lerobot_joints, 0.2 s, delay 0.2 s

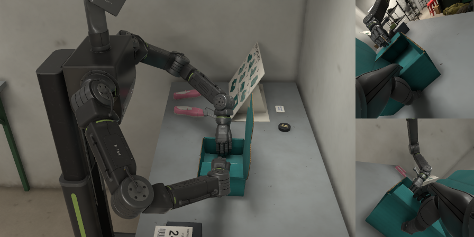R joints 37 50 -64 95 124 -46 -84, 429 -97 80, 1 46 -89, 3 89 46, 61, tips 13 3 104, 18 76 105, 3 77 105, -10 76 102, -23 77 91. L joints 46 44 -73 92 88 -53 -59, 442 128 14, 1 4 -100, 4 100 4, 5, tips 13 -32 103, 17 -48 104, 4 -50 103, -11 -49 101, -23 -54 91. Torso joints 833. Base. Camera 435 -1170 990, -10 84 -53, 99 9 -5
{"right_j1.pos": 36.9, "right_j2.pos": 50.0, "right_j3.pos": -63.7, "right_j4.pos": 94.7, "right_j5.pos": 124.4, "right_j6.pos": -45.8, "right_j7.pos": -84.4, "right_grip.pos": 75, "right_thumb_x.pos": 12.6, "right_thumb_y.pos": 3.0, "right_thumb_z.pos": 104.3, "right_index_x.pos": 17.8, "right_index_y.pos": 75.5, "right_index_z.pos": 105.0, "right_middle_x.pos": 3.2, "right_middle_y.pos": 77.3, "right_middle_z.pos": 105.2, "right_ring_x.pos": -10.3, "right_ring_y.pos": 76.0, "right_ring_z.pos": 101.7, "right_little_x.pos": -22.7, "right_little_y.pos": 77.4, "right_little_z.pos": 90.8, "left_j1.pos": 45.7, "left_j2.pos": 44.2, "left_j3.pos": -73.4, "left_j4.pos": 91.6, "left_j5.pos": 88.1, "left_j6.pos": -53.2, "left_j7.pos": -58.7, "left_grip.pos": 6, "left_thumb_x.pos": 13.0, "left_thumb_y.pos": -31.6, "left_thumb_z.pos": 102.7, "left_index_x.pos": 17.4, "left_index_y.pos": -48.2, "left_index_z.pos": 103.9, "left_middle_x.pos": 3.7, "left_middle_y.pos": -49.7, "left_middle_z.pos": 103.2, "left_ring_x.pos": -10.9, "left_ring_y.pos": -49.2, "left_ring_z.pos": 101.4, "left_little_x.pos": -23.3, "left_little_y.pos": -53.9, "left_little_z.pos": 91.2, "t1.pos": 833.5, "forward.pos": 0.0, "left.pos": 0.0, "turn_left.pos": 0.0}

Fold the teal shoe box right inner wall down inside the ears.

{"right_j1.pos": 40.5, "right_j2.pos": 49.7, "right_j3.pos": -67.4, "right_j4.pos": 96.6, "right_j5.pos": 118.2, "right_j6.pos": -43.8, "right_j7.pos": -77.3, "right_grip.pos": 74, "right_thumb_x.pos": 12.6, "right_thumb_y.pos": 2.2, "right_thumb_z.pos": 104.4, "right_index_x.pos": 17.9, "right_index_y.pos": 76.3, "right_index_z.pos": 105.6, "right_middle_x.pos": 3.2, "right_middle_y.pos": 75.3, "right_middle_z.pos": 105.2, "right_ring_x.pos": -10.4, "right_ring_y.pos": 76.4, "right_ring_z.pos": 101.3, "right_little_x.pos": -22.7, "right_little_y.pos": 77.4, "right_little_z.pos": 91.1, "left_j1.pos": 45.2, "left_j2.pos": 43.6, "left_j3.pos": -73.6, "left_j4.pos": 90.5, "left_j5.pos": 88.4, "left_j6.pos": -53.0, "left_j7.pos": -59.5, "left_grip.pos": 1, "left_thumb_x.pos": 15.2, "left_thumb_y.pos": -48.2, "left_thumb_z.pos": 95.9, "left_index_x.pos": 17.6, "left_index_y.pos": -42.2, "left_index_z.pos": 101.5, "left_middle_x.pos": 3.7, "left_middle_y.pos": -48.9, "left_middle_z.pos": 102.6, "left_ring_x.pos": -10.7, "left_ring_y.pos": -47.2, "left_ring_z.pos": 100.7, "left_little_x.pos": -23.1, "left_little_y.pos": -53.4, "left_little_z.pos": 91.1, "t1.pos": 832.8, "forward.pos": -0.1, "left.pos": 0.0, "turn_left.pos": 0.0}
